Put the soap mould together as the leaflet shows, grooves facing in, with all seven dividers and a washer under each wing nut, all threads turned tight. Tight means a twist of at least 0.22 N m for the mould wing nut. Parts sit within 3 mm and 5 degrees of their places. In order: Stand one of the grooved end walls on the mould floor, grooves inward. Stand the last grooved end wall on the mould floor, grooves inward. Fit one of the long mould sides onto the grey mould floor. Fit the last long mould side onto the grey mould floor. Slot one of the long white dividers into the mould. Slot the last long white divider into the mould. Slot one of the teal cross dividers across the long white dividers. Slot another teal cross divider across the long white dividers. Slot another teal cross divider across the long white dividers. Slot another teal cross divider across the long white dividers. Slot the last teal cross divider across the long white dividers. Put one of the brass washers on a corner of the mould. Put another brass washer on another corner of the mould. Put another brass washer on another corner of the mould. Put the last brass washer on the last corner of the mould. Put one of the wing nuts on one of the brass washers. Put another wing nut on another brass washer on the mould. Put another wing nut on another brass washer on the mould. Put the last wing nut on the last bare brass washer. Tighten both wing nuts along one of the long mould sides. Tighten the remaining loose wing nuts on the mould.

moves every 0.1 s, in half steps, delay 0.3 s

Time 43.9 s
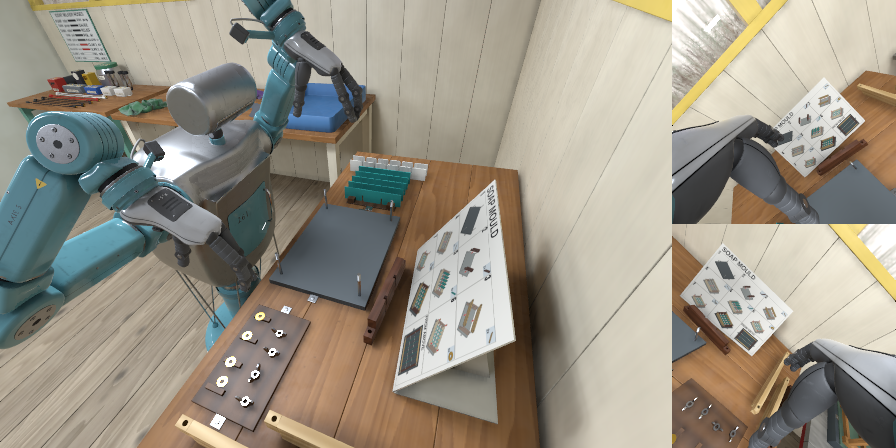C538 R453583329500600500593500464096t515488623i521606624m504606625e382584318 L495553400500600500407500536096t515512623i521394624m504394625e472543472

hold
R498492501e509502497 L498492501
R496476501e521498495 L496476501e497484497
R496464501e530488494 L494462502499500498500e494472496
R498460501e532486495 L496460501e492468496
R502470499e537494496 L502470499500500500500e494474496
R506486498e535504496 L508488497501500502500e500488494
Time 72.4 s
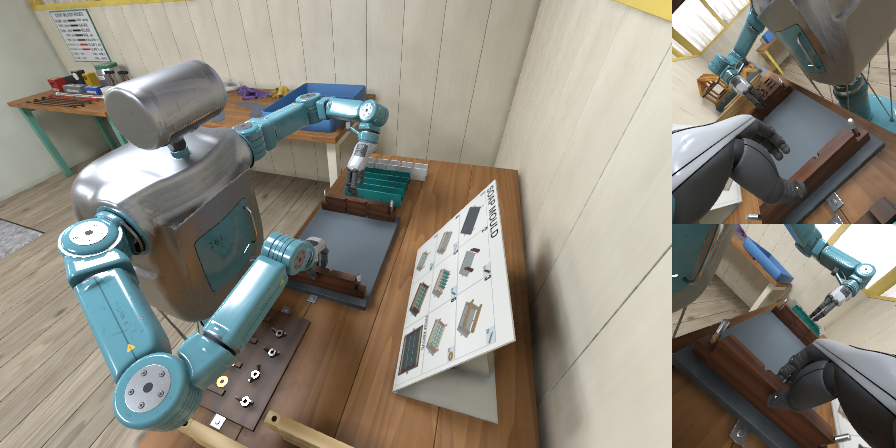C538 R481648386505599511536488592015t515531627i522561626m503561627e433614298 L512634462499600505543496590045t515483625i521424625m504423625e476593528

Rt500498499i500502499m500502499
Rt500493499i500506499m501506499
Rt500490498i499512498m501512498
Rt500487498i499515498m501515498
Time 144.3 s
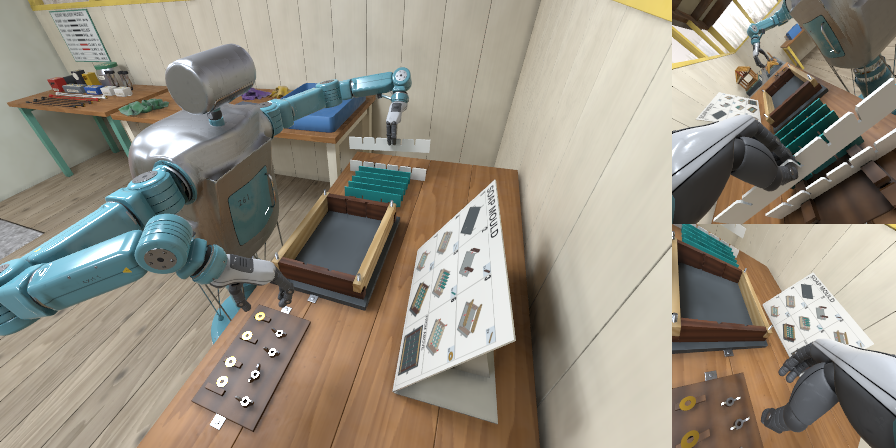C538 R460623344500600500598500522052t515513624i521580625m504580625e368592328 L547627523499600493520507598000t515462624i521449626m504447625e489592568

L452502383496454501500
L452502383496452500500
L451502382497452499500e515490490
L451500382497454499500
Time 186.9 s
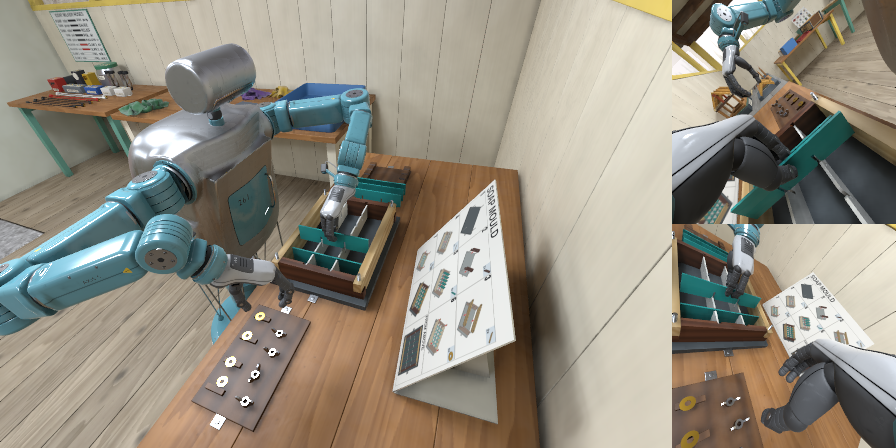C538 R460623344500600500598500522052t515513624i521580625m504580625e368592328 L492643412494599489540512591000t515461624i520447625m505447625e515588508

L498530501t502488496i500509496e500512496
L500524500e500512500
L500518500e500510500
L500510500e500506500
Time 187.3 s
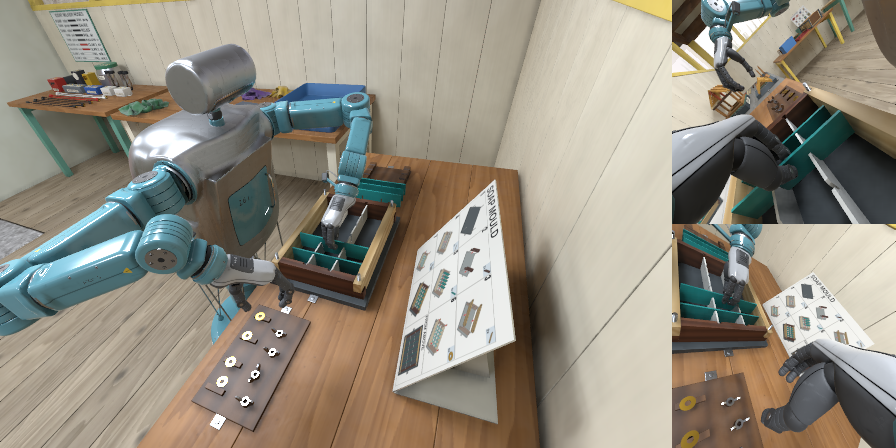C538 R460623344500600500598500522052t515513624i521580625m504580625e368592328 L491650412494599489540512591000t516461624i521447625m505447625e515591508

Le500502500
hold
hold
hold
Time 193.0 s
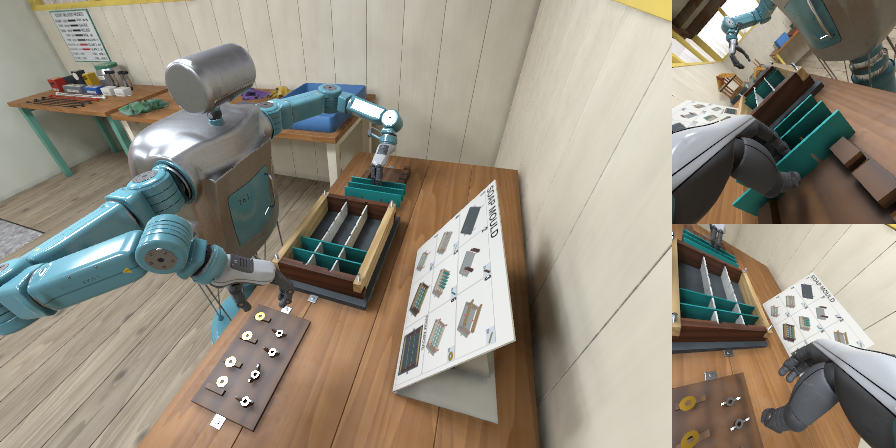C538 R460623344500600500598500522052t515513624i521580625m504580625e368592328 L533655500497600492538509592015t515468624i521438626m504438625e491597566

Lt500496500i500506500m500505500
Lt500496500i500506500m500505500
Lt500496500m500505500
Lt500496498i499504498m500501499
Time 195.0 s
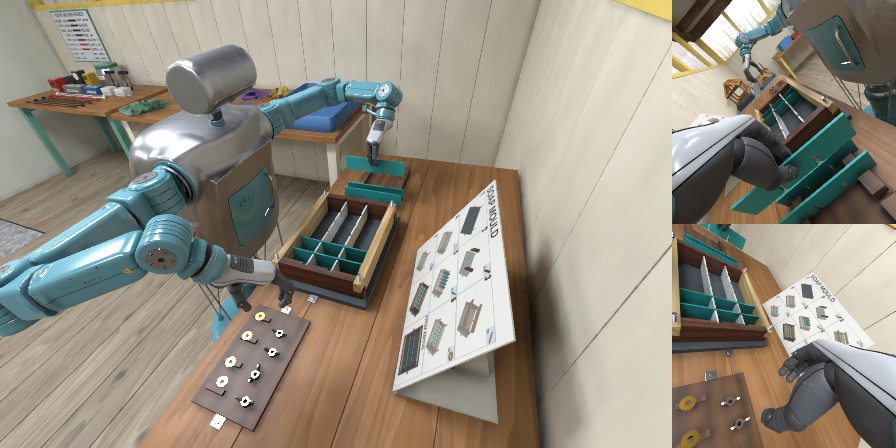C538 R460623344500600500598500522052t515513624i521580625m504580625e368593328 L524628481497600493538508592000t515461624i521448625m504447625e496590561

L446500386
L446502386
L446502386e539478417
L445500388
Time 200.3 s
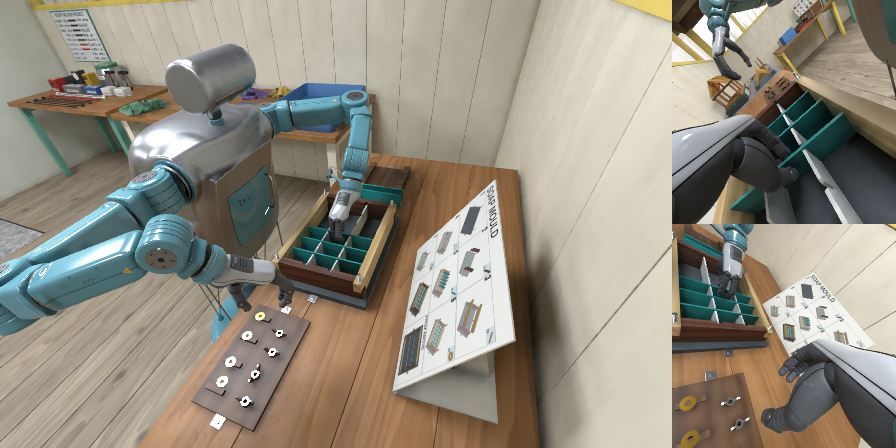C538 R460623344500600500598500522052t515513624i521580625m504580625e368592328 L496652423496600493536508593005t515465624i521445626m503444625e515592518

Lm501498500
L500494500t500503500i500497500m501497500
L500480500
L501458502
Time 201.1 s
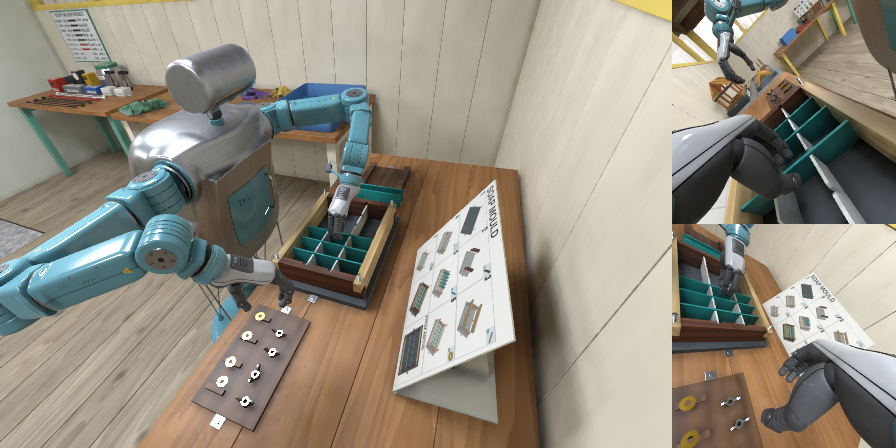C538 R460623344500600500598500522052t515513624i521580625m504580625e368592328 L496644424496600493536508593023t515472624i521435626m504434625e514588520

L545476592500502500500
L549494603e471514594
L551500607e465514590
L551500607e461518585
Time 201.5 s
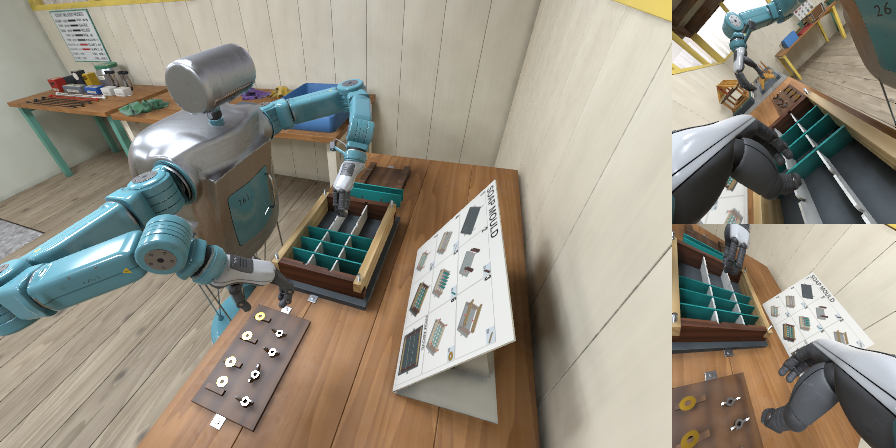C538 R460623344500600500598500522052t515513624i521580625m504580625e368592328 L503633437497600492536508593023t515472624i521434626m504434625e511585533

L553502606500502500500e460518575
L553504606e460512564
L553502606
L553502606
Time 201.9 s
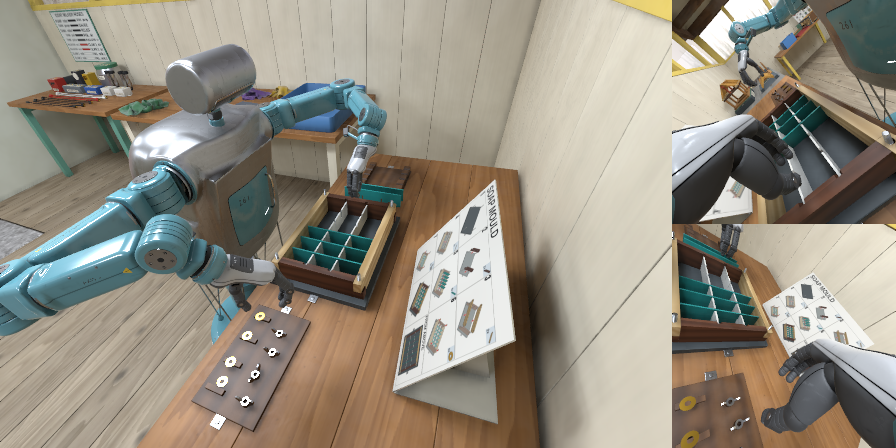C538 R460624344500600500598500522052t515513624i521580625m504580625e368593328 L513633459497600492537509593023t515472624i521434626m504434625e503589551

L552506604
L548518593502502499500
L536542572
L523558545
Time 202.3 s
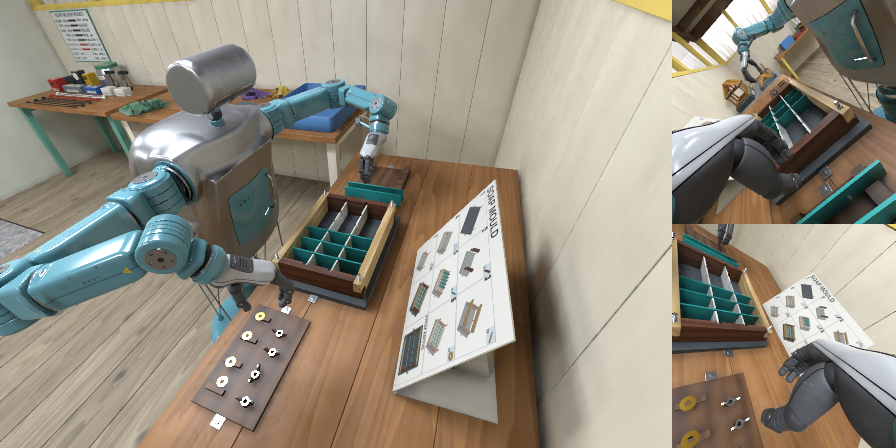C538 R460623344500600500598500522052t515513624i521580625m504580625e368593328 L525634483497600491537509592023t515472624i521434626m504434625e495591562

L510556520
L504540505e500502500
L501520502
hold
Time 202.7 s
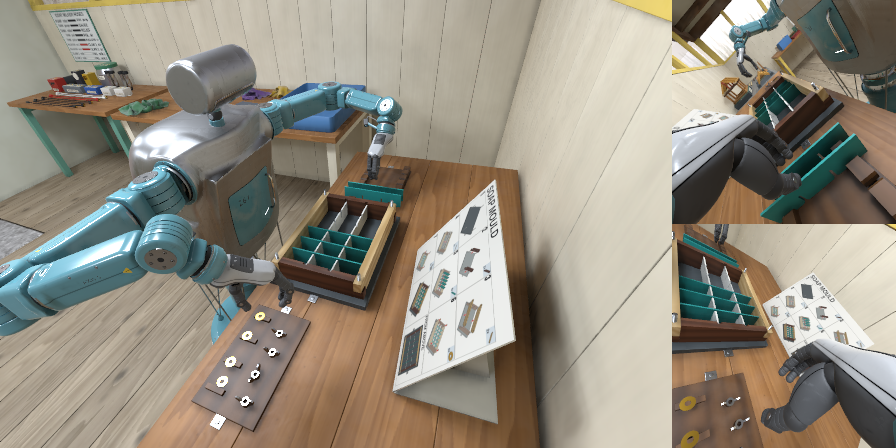C538 R460623344500600500598500522052t515513624i521580625m504580625e368593328 L529643491497600492538509592023t515472624i521434626m504434625e493595565

hold
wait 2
L499518498
L499536498
L500546500
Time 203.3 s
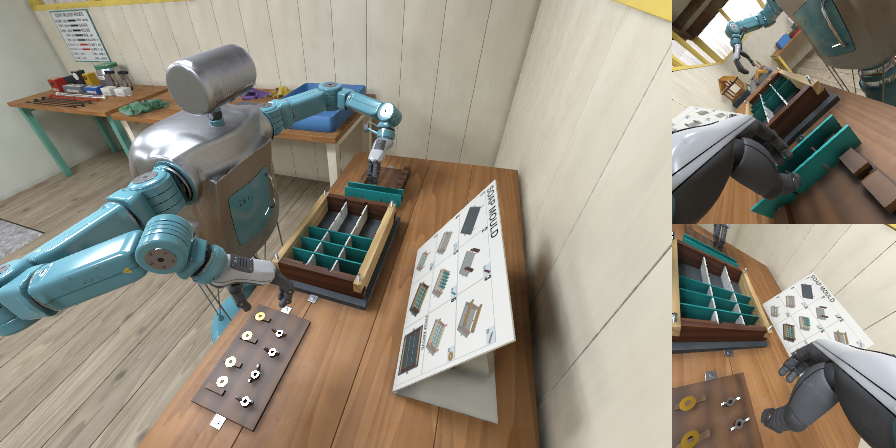C538 R460623344500600500598500522052t515513624i521580625m504580625e368593328 L529646491497600492538509592023t515472624i521434626m504434625e493594565

L502540499
L500526500
hold
hold
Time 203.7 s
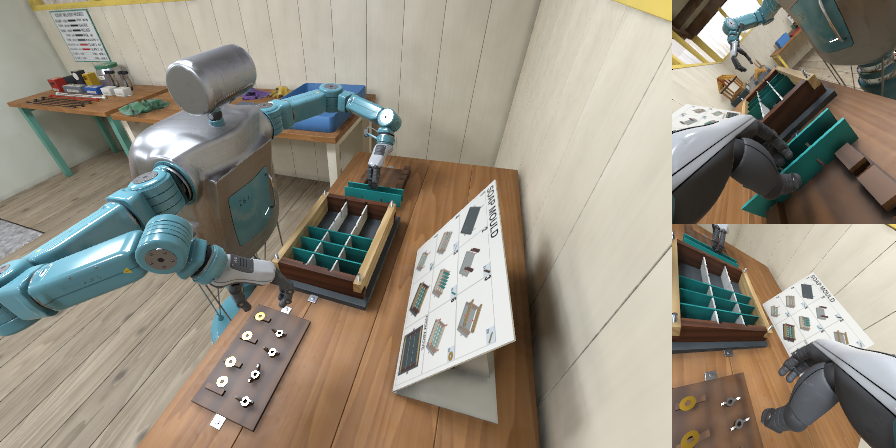C538 R460623344500600500598500522052t515513624i521580625m504580625e368593328 L529653491497600492538509592023t515472624i521434626m504434625e493596564

hold
hold
hold
L501498497
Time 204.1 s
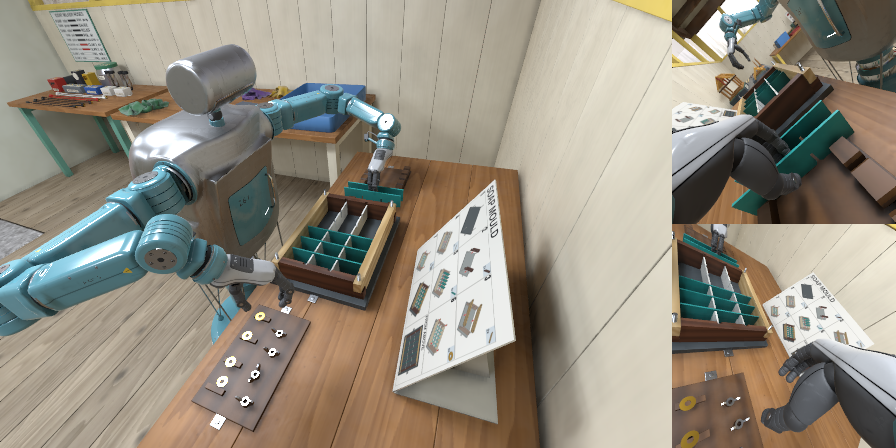C538 R460623344500600500598500522052t515513624i521580625m504580625e368593328 L529655491497600492538509592023t515472624i521434626m504434625e493597564

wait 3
Lt500495500i500506499m500504500
hold
Li500506500m500504500
Lt500496500i500504500m500504500
Lt500497500i500504500m500504500
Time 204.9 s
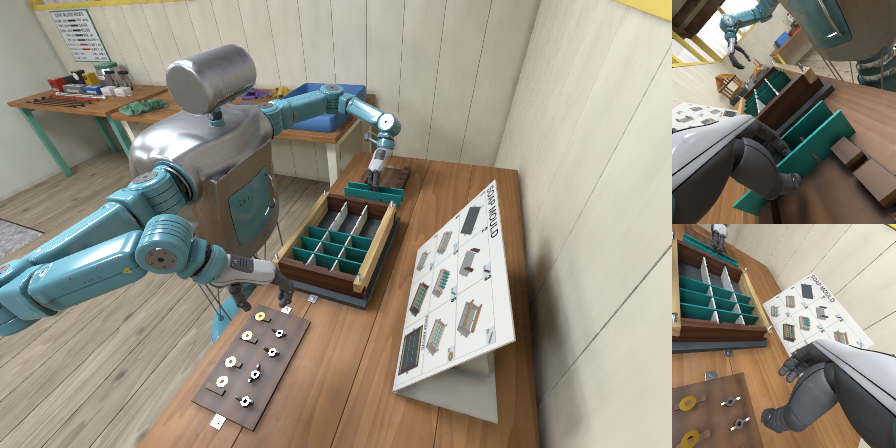C538 R460623344500600500598500522052t515513624i521580625m504580625e368593328 L530655491497600492538509592016t515469624i521439625m504437625e493597564

Lt500497500i500505500m500504500
Lt500496500i500504500m500505500
Lt500496500i500505500m500504500
Lt500496500i500505500m500505500
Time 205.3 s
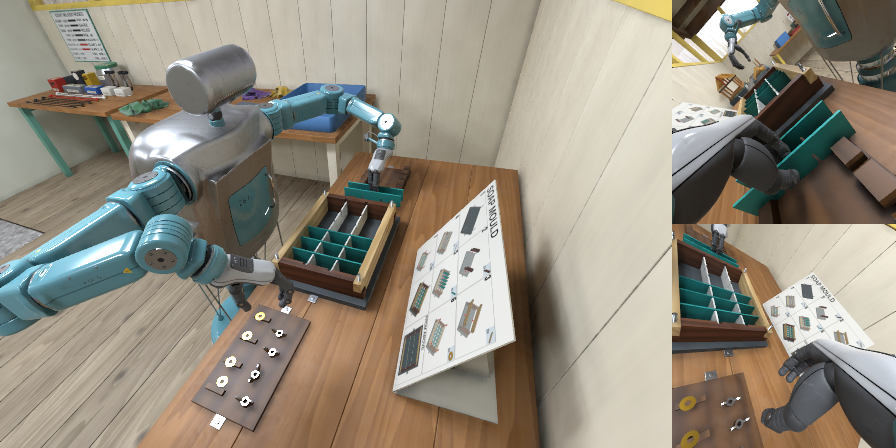C538 R460623344500600500598500522052t515513624i521580625m504580625e368593328 L530655491497600492538509592009t515465624i521443625m504441625e493597564

Lt500501500i500501500m500505500
Lt500498499i500502499m500500499
Lt501491497i499505498m500500499
Lt501485495i499508497m500501498
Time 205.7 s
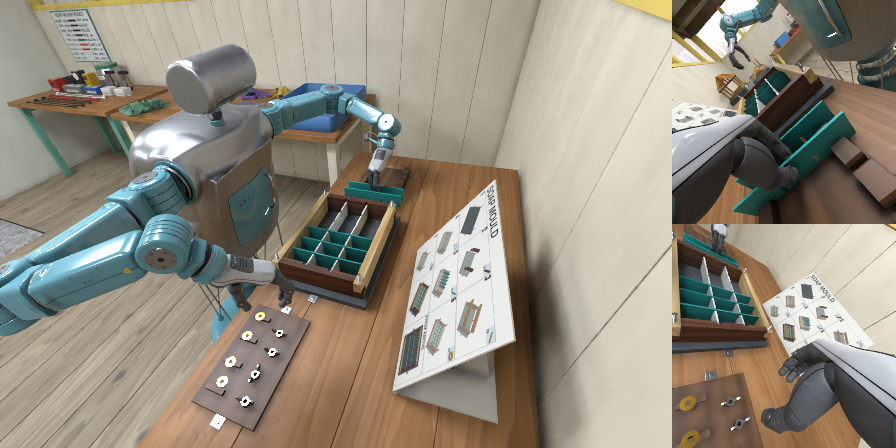C538 R460623344500600500598500522052t515513624i521580625m504580625e368593328 L530655491497600492538509592002t515463625i521447626m504447626e493597564

Lt501485495i499509496m500503498
L500494500i499510496m500504498
L500482500
L500462500
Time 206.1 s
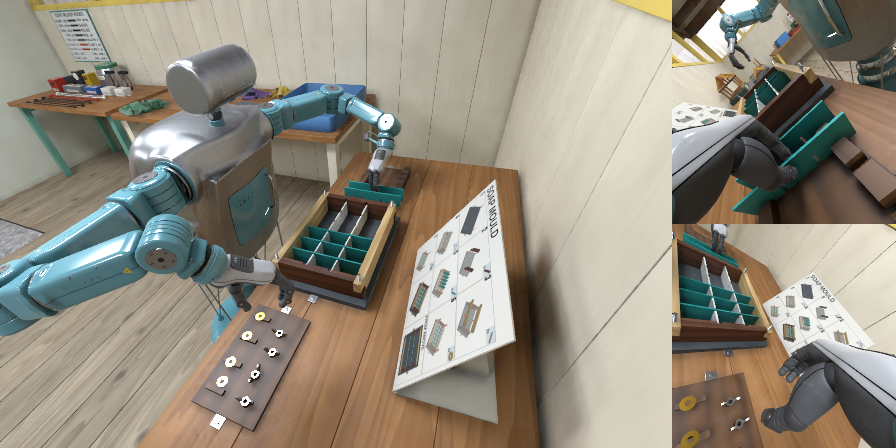C538 R460623344500600500598500522052t515513624i521580625m504580625e368593328 L530655491497600492538509592000t515461624i521447626m504446625e493597564

L500440500
L499424498
L499414496
L488416479e506474493
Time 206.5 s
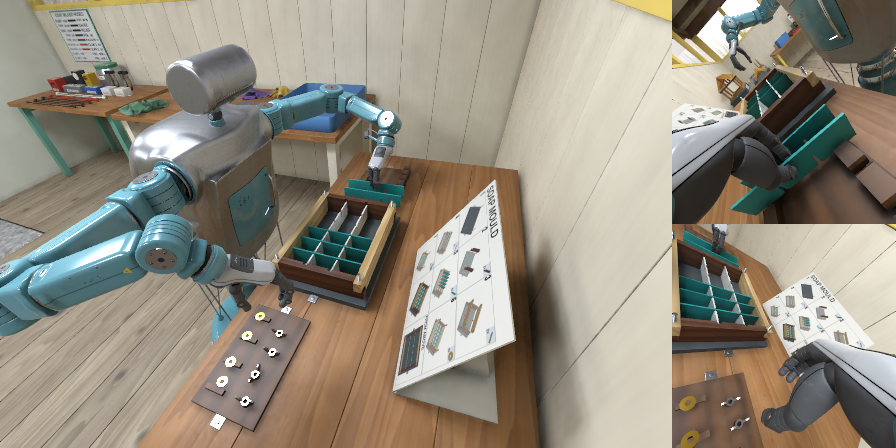C538 R460623344500600500598500522052t515513624i521580625m504580625e368593328 L530649491497600492538508592000t515461624i520447625m504446624e493595564

L475428450e513472484
L459452419
L449478399
L443494389
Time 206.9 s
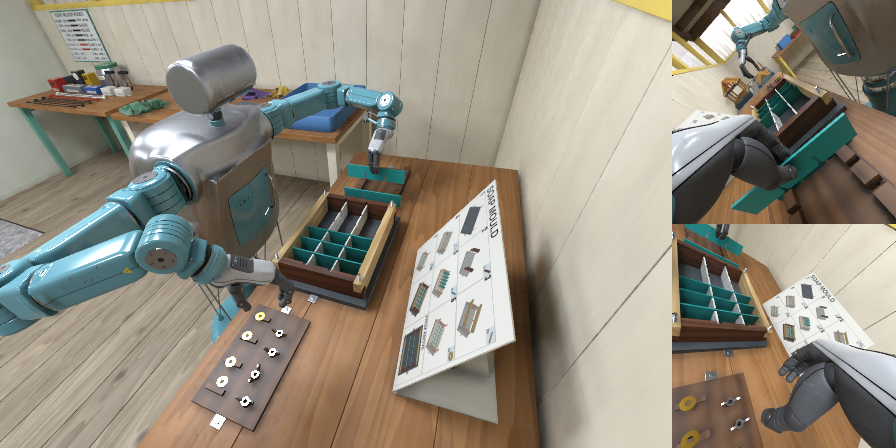C538 R460623344500600500598500522052t515513624i521580625m504580625e368592328 L528633488497600492538508592000t515461624i520447625m504446624e494590563

L444500384e541484444
L442500385
L443500387
L443502389
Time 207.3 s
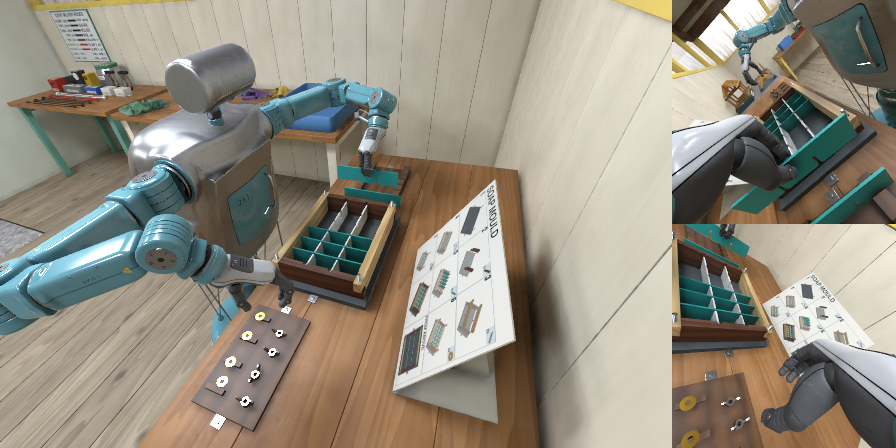C538 R460624344500600500598500522052t515513624i521580625m504580625e368592328 L517628467497600493538508592000t515461624i520447625m504446624e502588554

L448506396e534482415
L459514419e523484431
L476528453
L490530480
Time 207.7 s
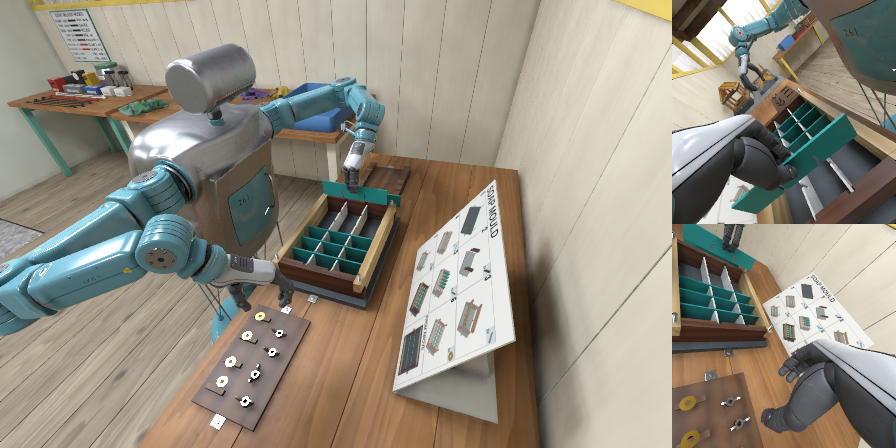C538 R460623344500600500598500522052t515513624i521580625m504580625e368592328 L506628444497600493538508592000t515461624i520447625m504446624e510584537

hold
hold
hold
hold
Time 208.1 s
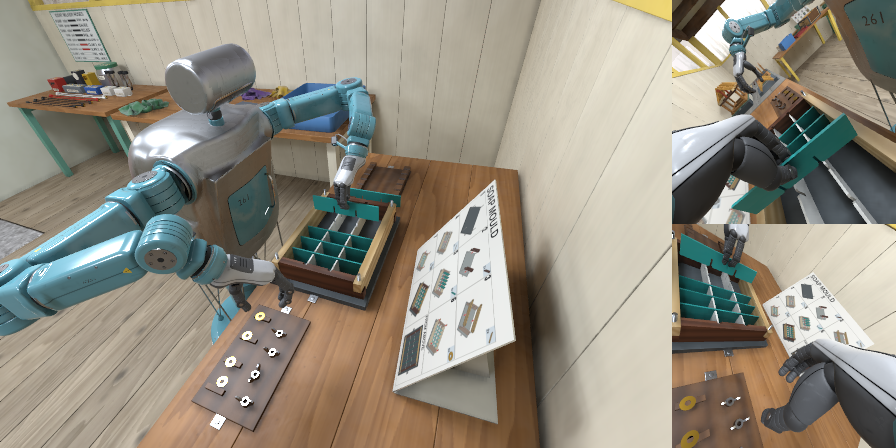C538 R460623344500600500598500522052t515513624i521580625m504580625e368592328 L501633435497600492538508592000t515461624i520447625m504446624e512584531

hold
L502506499500496506500
L501510497502494512500
L501514497504496511500
L502516499502498506500
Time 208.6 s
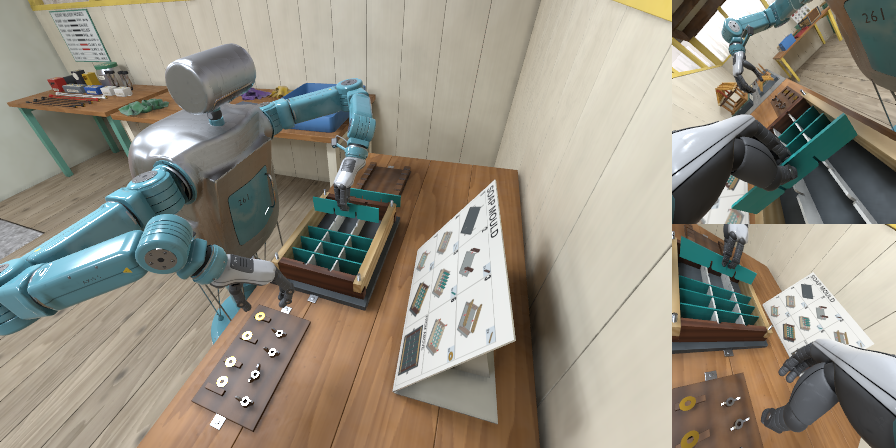C538 R460623344500600500598500522052t515513624i521580625m504580625e368592328 L501633435497600492538509592000t515461624i520447625m504446624e512585531

L504512499
L506506500
L502504499499500496500
L498506501497500493500
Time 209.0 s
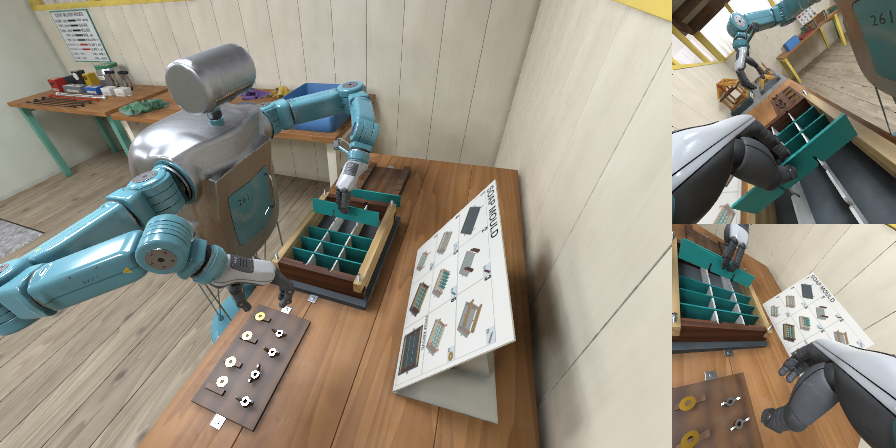C538 R460623344500600500598500522052t515513624i521580625m504580625e368592328 L501636435490599494534509593000t515461624i520447625m504446624e512587531

L496506501497500493500
L496506501498500494500
L498504501
hold
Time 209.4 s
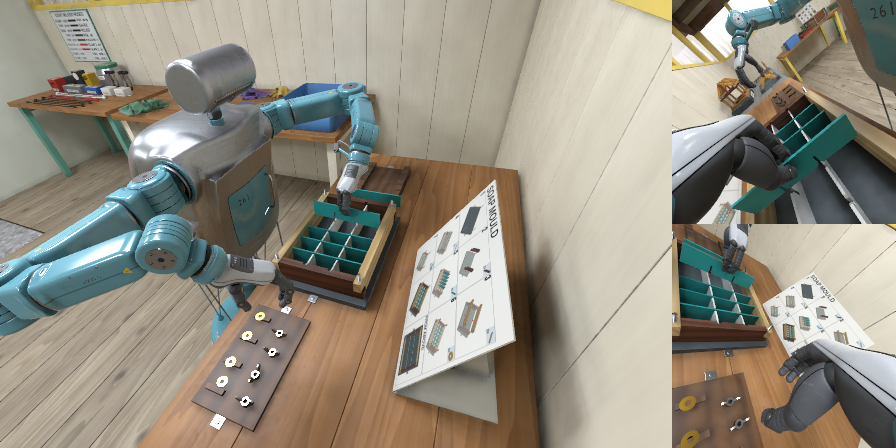C538 R460623344500600500598500522052t515513624i521580625m504580625e368592328 L502637435494599492535509593000t515461624i520447625m504446624e512587531

hold
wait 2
L498506501
L498514501
L498522501
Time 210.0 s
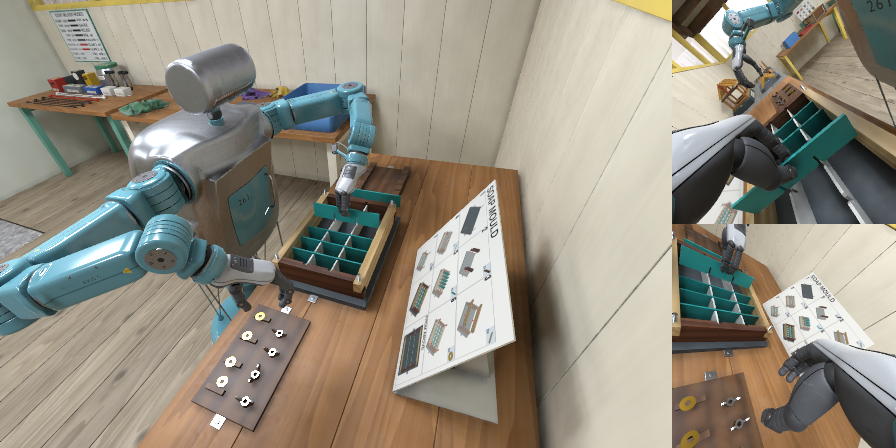C538 R460623344500600500598500522052t515513624i521580625m504580625e368592328 L501638435495600492535510593000t515461624i520447625m504446624e512587532

L500526500
L500532500
L500536500e502510493
L500538500m500503499
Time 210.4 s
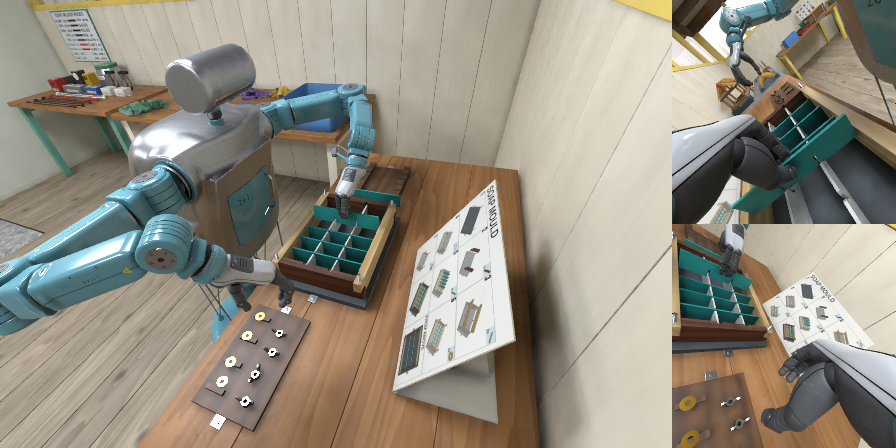C538 R460623344500600500598500522052t515513624i521580625m504580625e368592328 L501642435495600492535509593000t515461624i520447625m504446624e512589531

L499532498
L500526500
L500518500
L500510500
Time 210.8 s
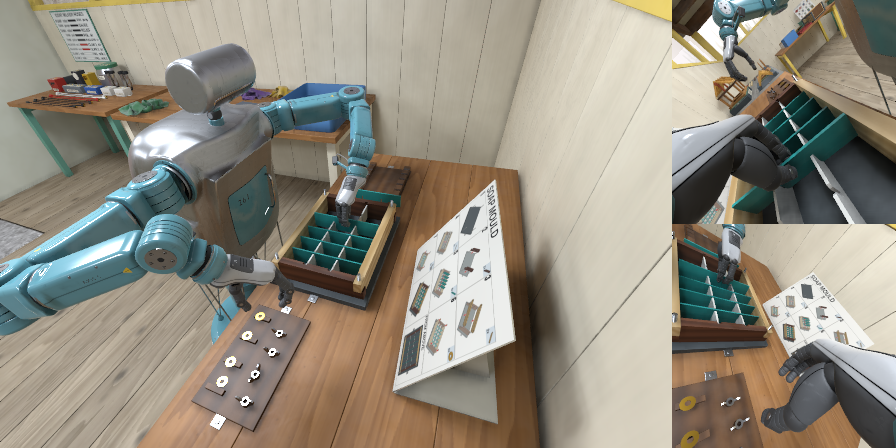C538 R460623344500600500598500522052t515513624i521580625m504580625e368592328 L501649435495600492535509593000t515461624i520447625m504446625e512592531

hold
hold
hold
hold
Lt501494498i500505498m500502499
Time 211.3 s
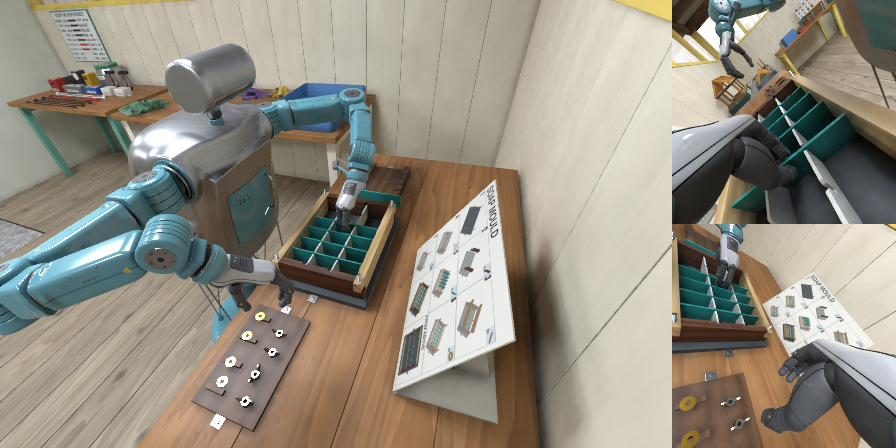C538 R460623344500600500598500522052t515513624i521580625m504580625e368592328 L501652435495600492535510593001t515462624i521447626m504446625e512593531

L500500500t501500500i500501500m500501500
Lt500501500i500499500m500499500
Lt500501500i500498500m500498500
Lt500502500i500498500m500497500
Lt500502500i500497500m500497500
Lt500507500i500491500m500493500
Lt500506500
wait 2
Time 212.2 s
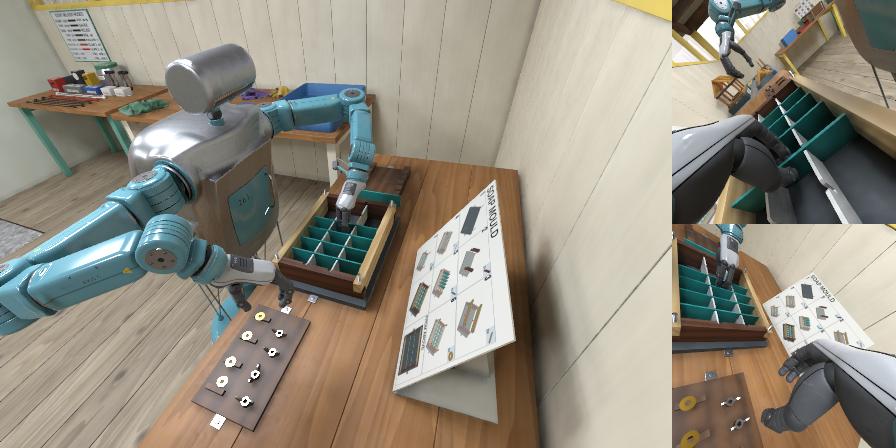C538 R460623344500600500598500522052t515513624i521580625m504580625e368592328 L501652435495600492535509593006t514465624i521444626m504442625e512593531

L500482500t501503500i500497499m500497500
L501462502i500498499
L504440505i501498500
L508426514e493464515
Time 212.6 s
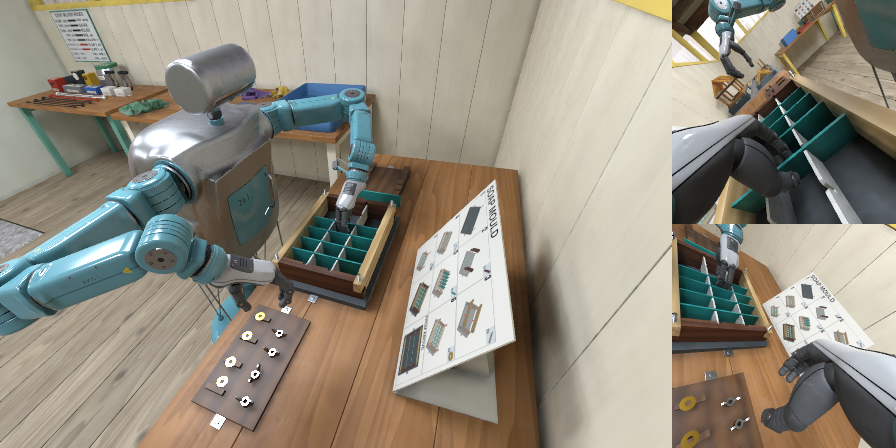C538 R460623344500600500598500522052t515513624i521580625m504580625e368592328 L501652435495600492535509593018t514470624i521436626m504437625e512593531

L521430539
L536446568
L547472591500502500500
L553490602
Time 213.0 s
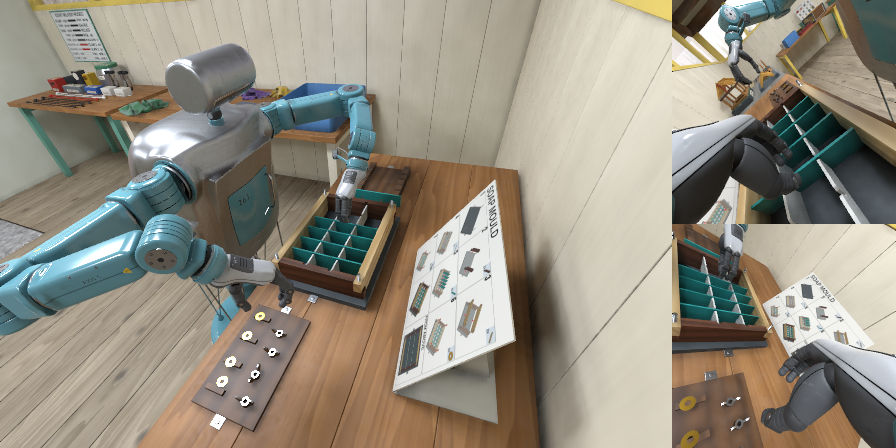C538 R460623344500600500598500522052t515513624i521580625m504580625e368592328 L502638437496600491535510593023t515472624i521434625m504435625e511587535

L555502606502502499500e461512572
L557504607501502497500e460508564
L556504605e460508558
L553510600500502500500e466510545
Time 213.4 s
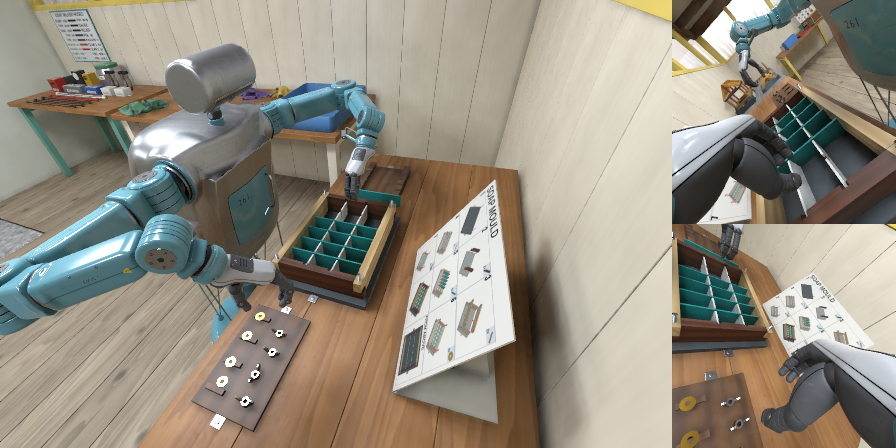C538 R460623344500600500598500522052t515513624i521580625m504580625e368592328 L512633456496600491536510593023t515472624i522434625m504435625e503589551

L541534581
L529556555502502499500
L517558528
L508546510
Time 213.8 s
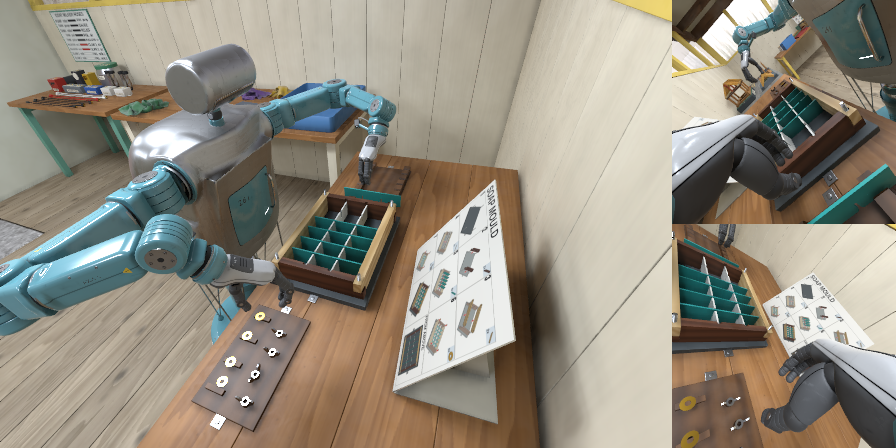C538 R460623344500600500598500522052t515513624i521580625m504580625e368592328 L523635477497599490537510592023t515472624i522434625m504435625e496591561

L501526502
hold
L499502498
hold
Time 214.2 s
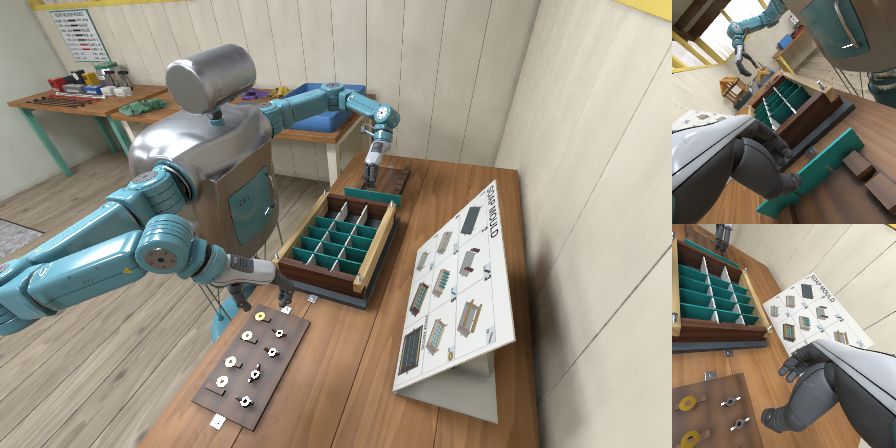C538 R460623344500600500598500522052t515513624i521580625m504580625e368592328 L526645482497600491538509592023t515472624i522434625m504435625e495594562

hold
hold
L500516500
L499534498
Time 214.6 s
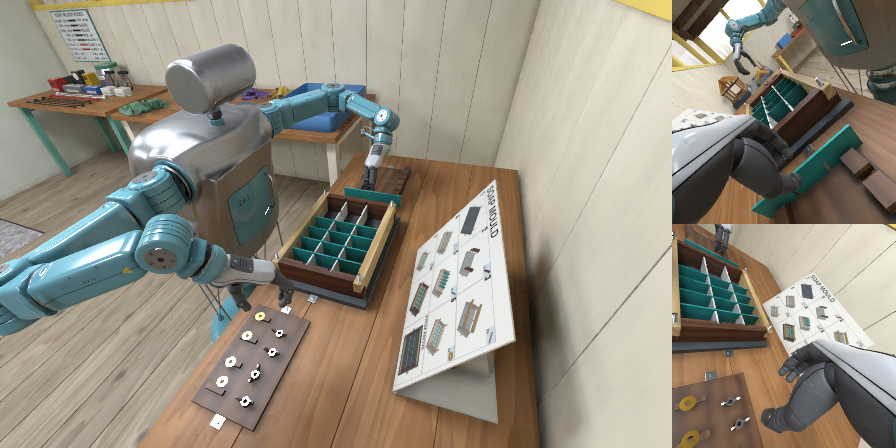C538 R460623344500600500598500522052t515513624i521580625m504580625e368592328 L526646482497600492538509592023t515472624i522434625m504435625e495595562

L499546498
L500542500
L500526500
hold
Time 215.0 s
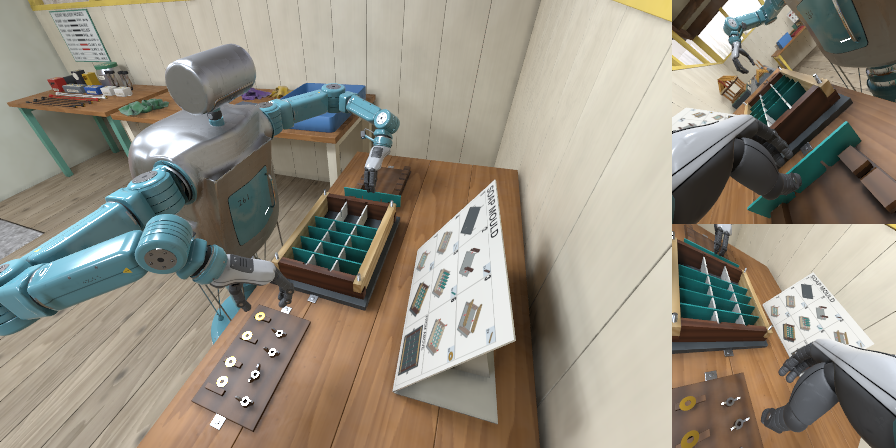C538 R460623344500600500598500522052t515513624i521580625m504580625e368592328 L526652481497600492538509592023t515472624i522434625m504435625e496596561

L500500500
hold
hold
Lt500495500i500505500m500504500
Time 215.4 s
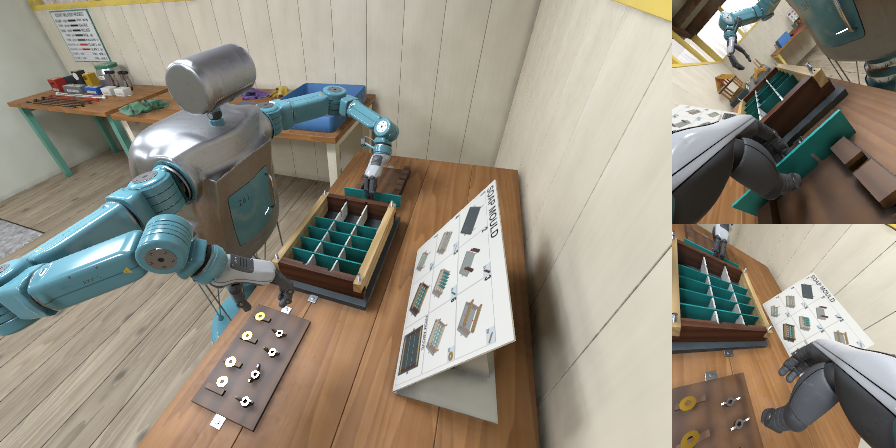C538 R460623344500600500598500522052t515513624i521580625m504580625e368592328 L526655482497600492538509592023t515472624i522434625m504435625e496597561

hold
Li500505500m500504500
Lt500496500i500505500m500504500
Li500505500m500504500
Lt500497500i500506500m500504500
Lt500497500i500506500m500505500
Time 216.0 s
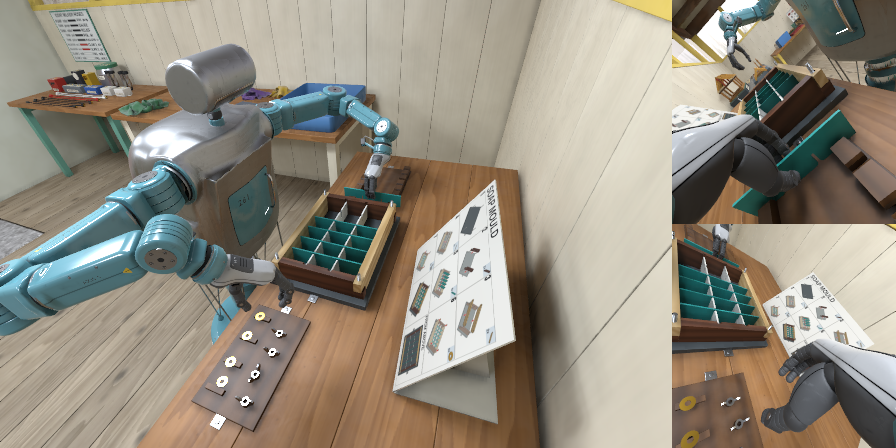C538 R460623344500600500598500522052t515513624i521580625m504580625e368592328 L526655482497600492538509592014t515468624i522439625m504439625e496597561

Lt500496500i500506500m500505500
Lm500505500
Lt499500500i499502499m500505500
Lt500496498i499505498m500500499
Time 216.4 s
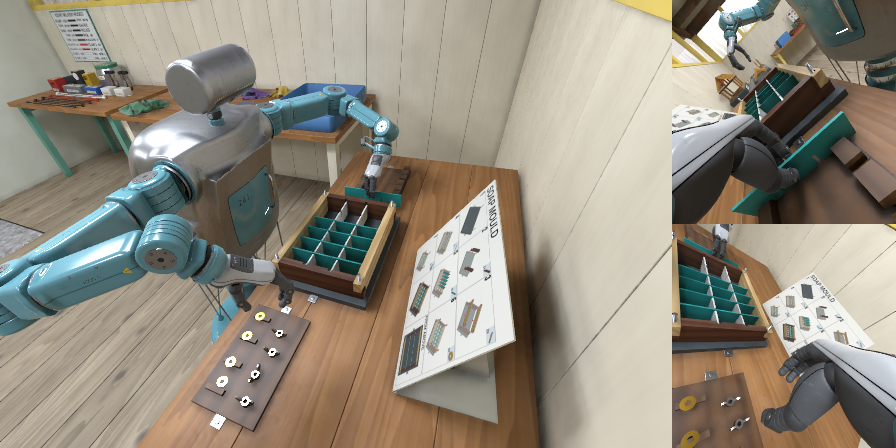C538 R460623344500600500598500522052t515513624i521580625m504580625e368592328 L526655482497600492538509592004t516464624i522446626m504444625e496597561

Lt501489496i499507497m501501498
Lt502484494i499509496m501501498
Lt501486495m500503498
L500494500i499510496m500503499
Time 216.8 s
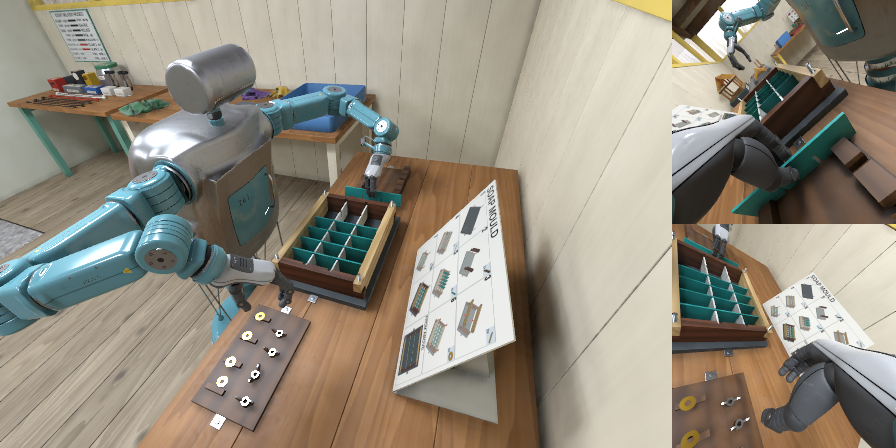C538 R460623344500600500598500522052t515513624i521580625m504580625e368592328 L526655482497600492538509592001t515464624i521448625m504447625e496597561

L500484500t501488496
L500466500
L500450500e499480503
L500434500e499474503
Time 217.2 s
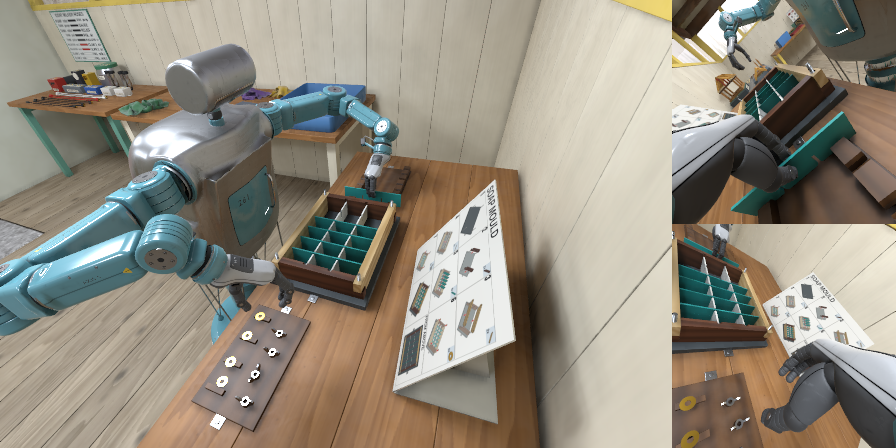C538 R460623344500600500598500522052t515513624i521580625m504580625e368592328 L526654482497600492537509592000t515462623i521448625m504447624e496597561

L499424498
L491420488
L483422472
L470440447
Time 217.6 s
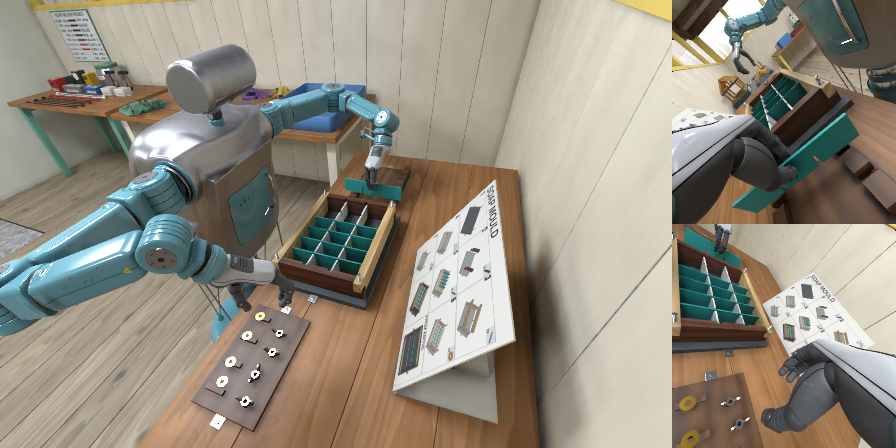C538 R460624344500600500598500522052t515513624i521580625m504580625e368593328 L526643482497600492537509592000t515462624i521448625m504447625e495593562

L456466423
L447486405e534482453
L443496400e536478444
L444502403
